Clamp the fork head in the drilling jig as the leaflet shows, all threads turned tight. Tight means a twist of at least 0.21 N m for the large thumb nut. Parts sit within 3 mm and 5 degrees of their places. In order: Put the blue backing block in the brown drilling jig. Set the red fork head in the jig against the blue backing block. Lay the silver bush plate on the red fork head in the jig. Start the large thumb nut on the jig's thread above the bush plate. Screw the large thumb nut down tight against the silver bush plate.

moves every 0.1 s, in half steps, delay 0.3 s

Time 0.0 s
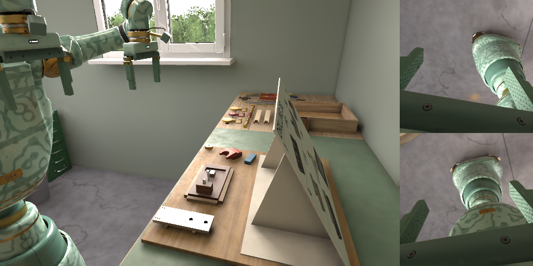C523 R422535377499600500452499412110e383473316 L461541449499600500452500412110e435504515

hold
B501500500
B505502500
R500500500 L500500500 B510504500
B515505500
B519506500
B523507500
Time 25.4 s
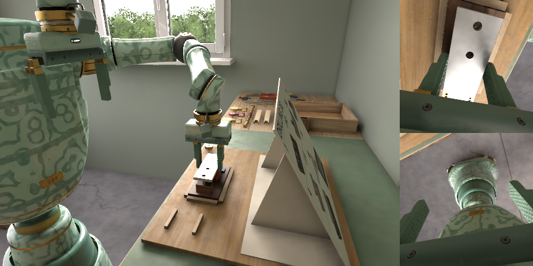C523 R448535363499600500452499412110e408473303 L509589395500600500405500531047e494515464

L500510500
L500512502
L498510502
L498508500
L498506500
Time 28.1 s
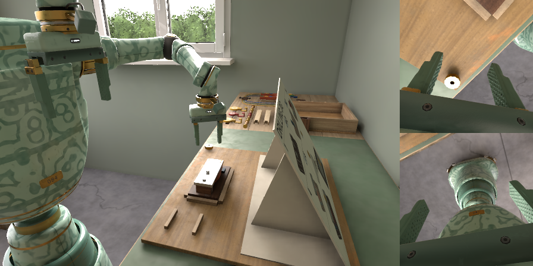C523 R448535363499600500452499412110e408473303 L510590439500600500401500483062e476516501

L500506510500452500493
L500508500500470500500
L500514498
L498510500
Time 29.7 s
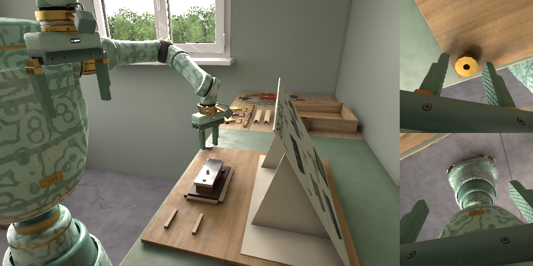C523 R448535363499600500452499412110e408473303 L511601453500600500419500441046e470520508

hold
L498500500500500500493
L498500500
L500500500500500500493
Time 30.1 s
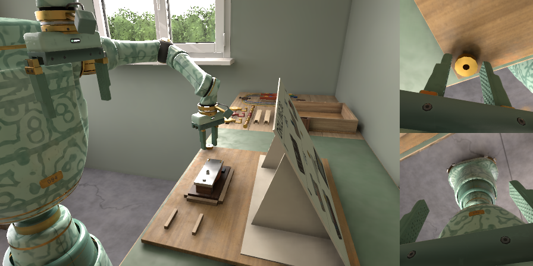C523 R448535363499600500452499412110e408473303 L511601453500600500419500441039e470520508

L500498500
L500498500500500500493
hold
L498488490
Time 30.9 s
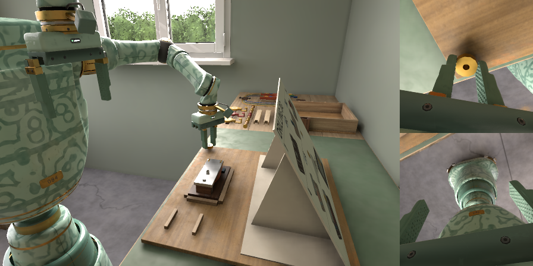C523 R448535363499600500452499412110e408473303 L511599451500600500419500441027e470520507

L494460406500460500500
L496462406498460500500
L496466408498462500500
L494466408498462500500
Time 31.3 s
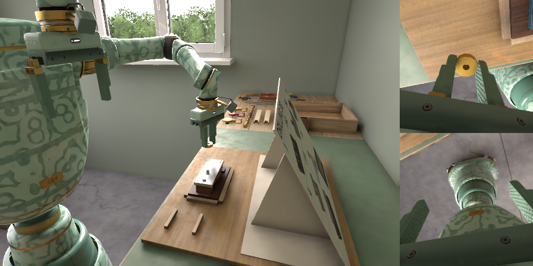C523 R448535363499600500452499412110e408473303 L510590434500600501432500426027e478516499

L494468408498462500500
L494470406498462500500e528464415
L494470406500462500500e522462413
L495472416500462500500
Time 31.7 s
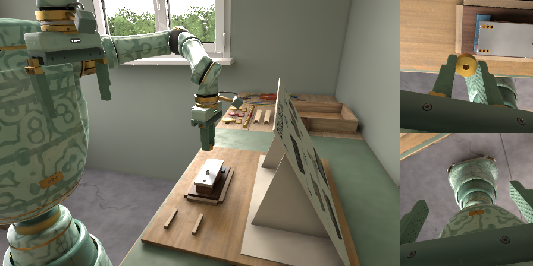C523 R448535363499600500452499412110e408473303 L509583414500600500457500410027e487510484

L495478432498460500500
L498486456498446500500
L499492482498418500500
L498498498498400500500
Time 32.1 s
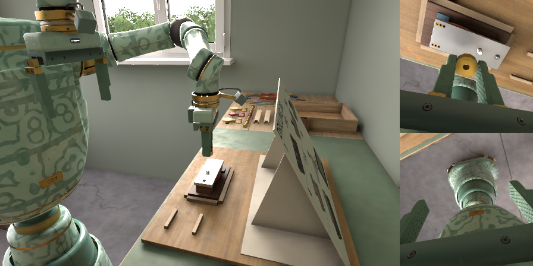C523 R448535363499600500452499412110e408473303 L508577395500600501484501401027e492503465

L498498502500394500500
L498502500500418500500
L498510500500460500500
L500512502
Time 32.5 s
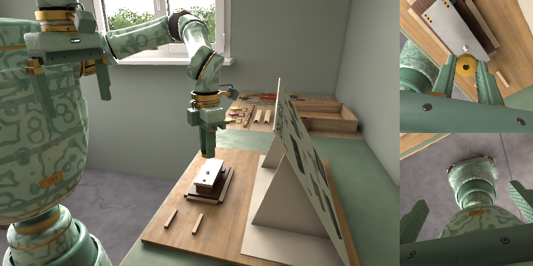C523 R448535363499600500452499412110e408473303 L508576391500600500546500411027e492498459

hold
L498500500
hold
hold
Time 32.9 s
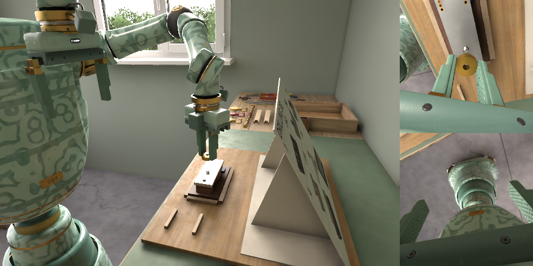C523 R448535363499600500452499412110e408473303 L508578391500600500569500428027e492496457

L500512502
L500526502
L500532502
L498528502
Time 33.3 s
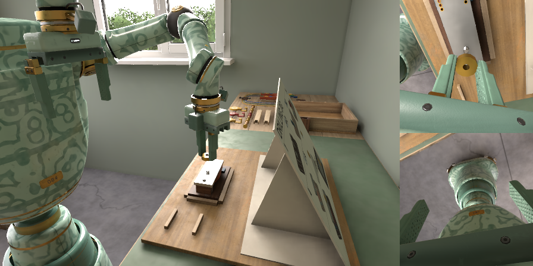C523 R448535363499600500452499412110e408473303 L508578391500600500569500427027e492496457

L498520502500500498500
L498512500
L500508500
L500508500
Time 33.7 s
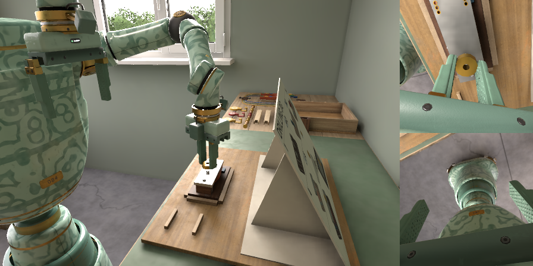C523 R448535363499600500452499412110e408473303 L508585391500600500569500427027e493500457

hold
hold
hold
L498502500
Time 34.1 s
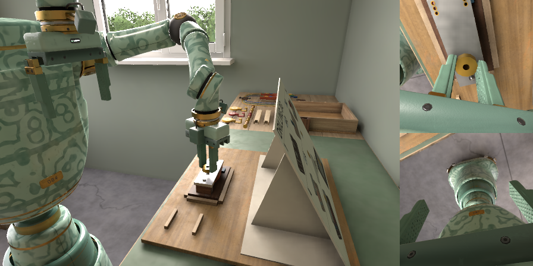C523 R448535363499600500452499412110e408473303 L508587391500600500569500427027e493501456

L498504500
hold
L500500500500506500500
L500500500500542500500
L500500500500580500500
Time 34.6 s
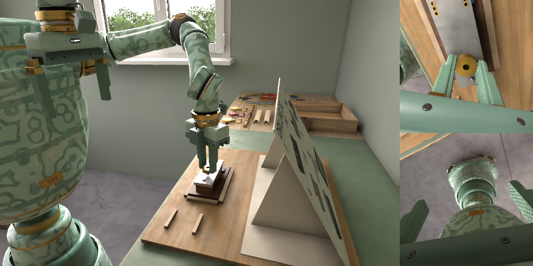C523 R448535363499600500452499412110e408473303 L508587391500600500569500427027e493502456

L500500500500602500500
L500500500500608498500
L500500500500610498500
L500500502500608500500
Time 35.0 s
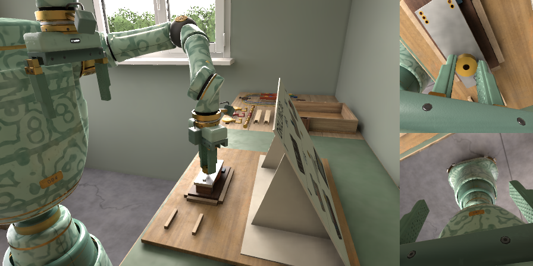C523 R448535363499600500452499412110e408473303 L508587391500600500543500410027e494504457

L500500502500610500500e500516508
L500500502502610500500
L500500502502610498500
L500500502502612498500
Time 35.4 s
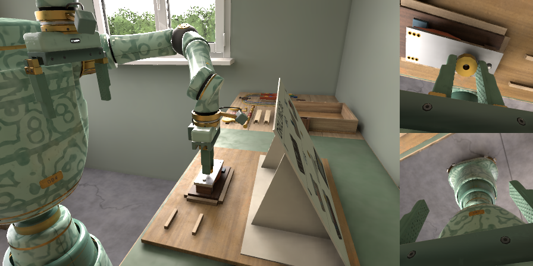C523 R448535363499600500452499412110e408473303 L508588391500600500463500407027e494510460

L500500502502610498500
L500500502502610498500
L502500504502610498500
L502500504502610498500
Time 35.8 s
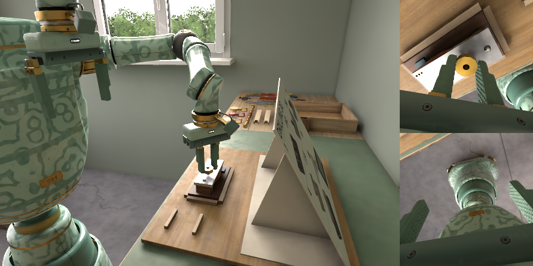C523 R448535363499600500452499412110e408473303 L508588391500600500406500465027e494514461

L502500504502610498500
L502500504502610498500
L502500504502608498500
L504498504502610498500
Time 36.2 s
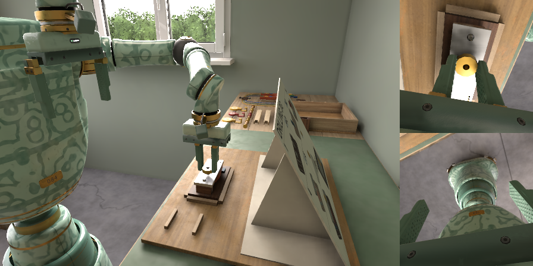C523 R448535363499600500452499412110e408473303 L507588391499600500411500546027e494519462

L504498504502610498500
L504498504502608498500
L502500504502610498500
L504498504502610498500
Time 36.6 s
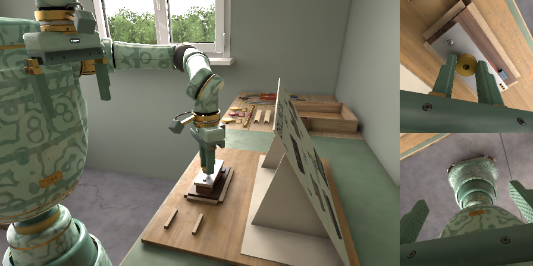C523 R448535363499600500452499412110e408473303 L507588391499600500475500597027e494523463

L504498504502610498500
L504498504502610498500e500510500
L504498504502610496500
L504498504502610498500
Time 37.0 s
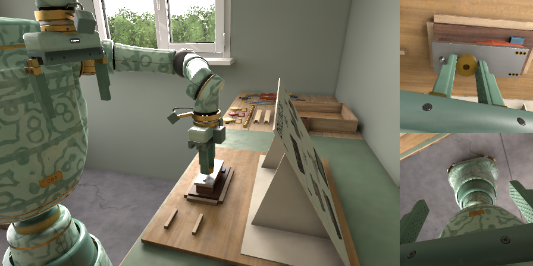C523 R448535363499600500452499412110e408473303 L507588391499600499554501584027e494528463

L504498504502612498500
L504498504502604498500
L502498504502562498500
L502498504502522498500
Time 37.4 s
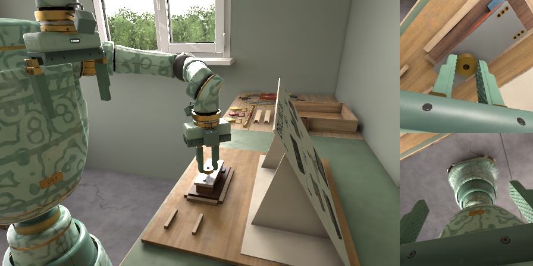C523 R448535363499600500452499412110e408473303 L507588391499600499599501517027e493531463

hold
hold
L502498504502490498510
L502498502502476498500
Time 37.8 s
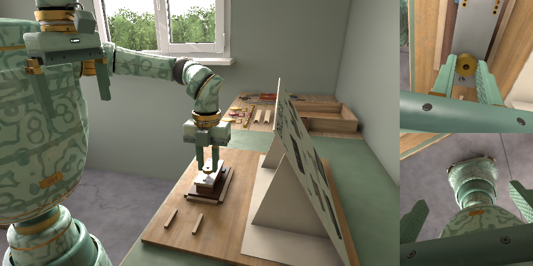C523 R448535363499600500452499412110e408473303 L507588391499600499595501467027e493534463

L502500502500440498500
L498500500498408498500
L498498498498392500500
L498500498498390500500
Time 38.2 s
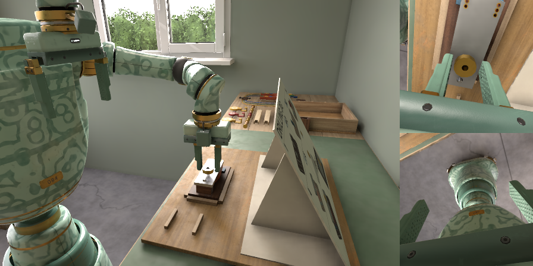C523 R448535363499600500452499412110e408473303 L508588391500600500597500475037e493533463

L498500500500390500500
L498500500500390500500
L498498498498390500500
L498498500498392500500e502476502
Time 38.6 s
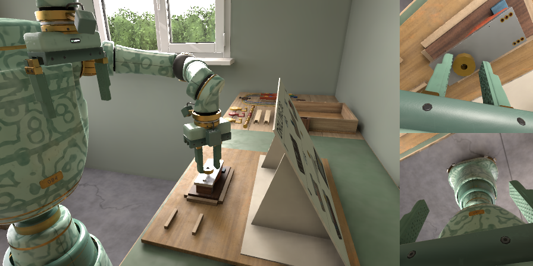C523 R448535363499600500452499412110e408473303 L508588391500600500587500549037e493530463

L498498500498390500500
L500498500498390500500
L498500500500390500500
L498500500500390500500
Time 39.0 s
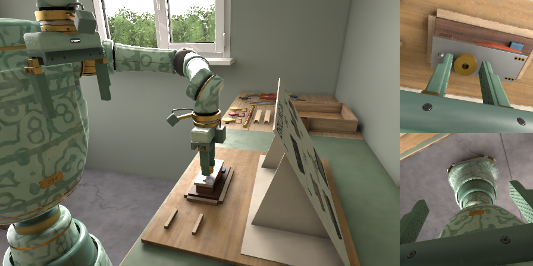C523 R448535363499600500452499412110e408473303 L508588391500600500523500597037e494526463

L498498500498390500500
L498498500498390500500
L500498500498390500500e502474494
L500498500498390500500
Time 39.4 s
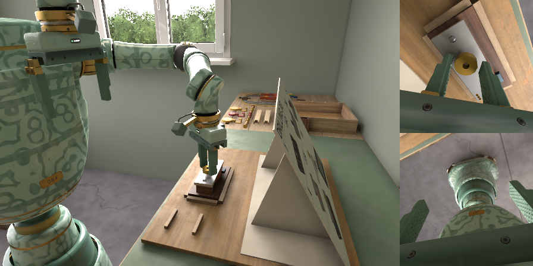C523 R448535363499600500452499412110e408473303 L508588391500600500444500583037e494522462

L498498500500390502500
L498500500500388502500
L498500500498390500500
L498498500498390500500
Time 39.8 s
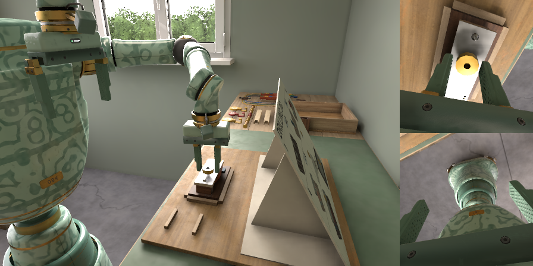C523 R448535363499600500452499412110e408473303 L508588391501600500401501514037e495517462

L498498500500390500500
L500498500500390500500e499474486
L500500500498388500500
L498500500498388500500
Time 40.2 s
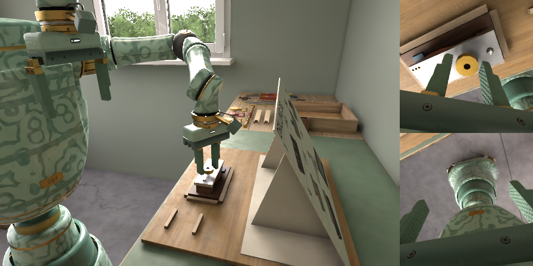C523 R448535363499600500452499412110e408473303 L508588391500600500423500436037e495513461

L496500500498390500500
L498498500500398500500
L498498500500436502500
hold
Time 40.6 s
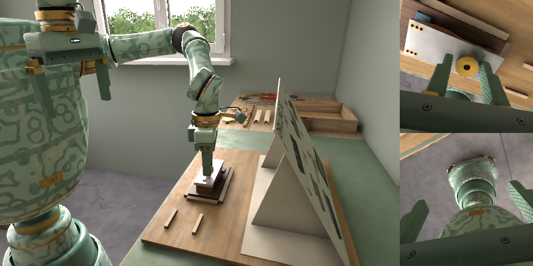C523 R448535363499600500452499412110e408473303 L508588391500600500496500400037e494507459

hold
hold
L500498500500506498493
L500498500500520498500e500498498
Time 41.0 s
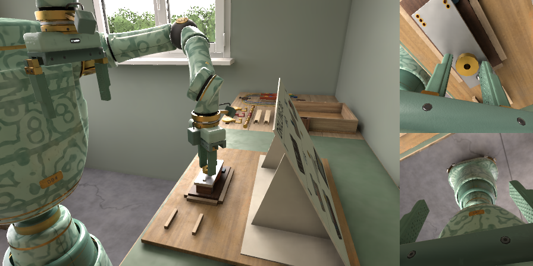C523 R448535363499600500452499412110e408473303 L507588391500600500544500410037e494505457

L500500500500556500493
L498500500500592500500
L500500502500608500493
L500500502502610500500
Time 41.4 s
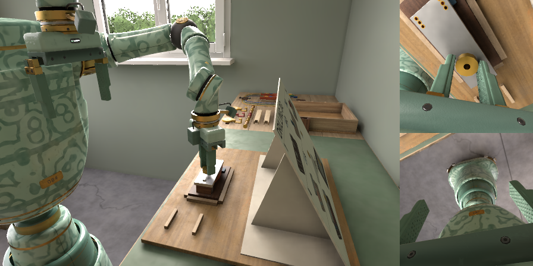C523 R448535363499600500452499412110e408473303 L508588391500600500538500408030e494504457

L500500504502608500500
L500500504502610500500
L500500504502612498500
L502500504502610498500
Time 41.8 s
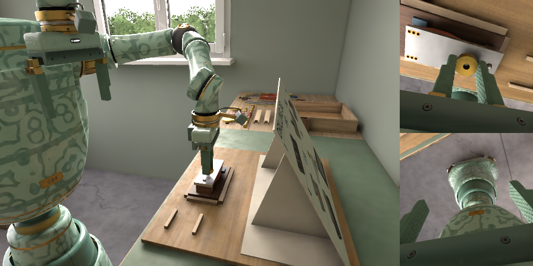C523 R448535363499600500452499412110e408473303 L508588391500600500465500406027e494509459

L502500504502610498500
L502500504502612498500
L502500504502610498500
L502500504502608498500
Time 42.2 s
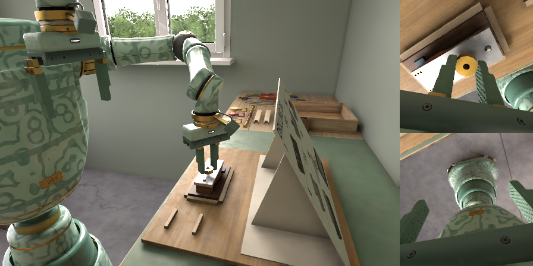C523 R448535363499600500452499412110e408473303 L507588391500600499407499463027e495515461

L504500504502608498500e500512500
L504500504502610498500
L504498504502612496500
L504498504502610496500
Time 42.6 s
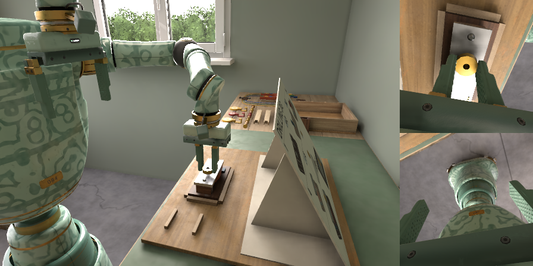C523 R448535363499600500452499412110e408473303 L507588391499600499410499544027e494520462

L504498504502610498500
L504500504502610498500
L504500504502610498500
L504498504502608498500
